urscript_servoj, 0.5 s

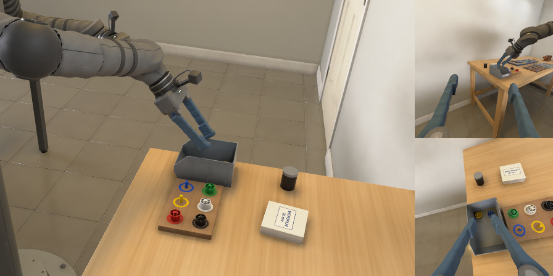R joints 91 28 -110 95 -156 76 77, 685 -125 105, 64 -7 -77, -20 -98 -8, 36. L joints -24 44 6 124 118 -28 112, 474 248 154, 75 -66 -7, -66 -74 -12, 124. Camera 661 -1083 690, 3 85 -52, 100 2 8
servoj([1.5857, 0.4824, -1.9262, 1.6615, -2.7168, 1.3287, 1.3423]) # right
rq_move(180) # right
servoj([-0.4106, 0.7745, 0.1060, 2.1559, 2.0676, -0.4892, 1.9608]) # left
rq_move(0) # left

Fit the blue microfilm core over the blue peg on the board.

servoj([1.5088, 0.4266, -1.9308, 1.4799, -2.6940, 1.2041, 1.3307]) # right
rq_move(195) # right
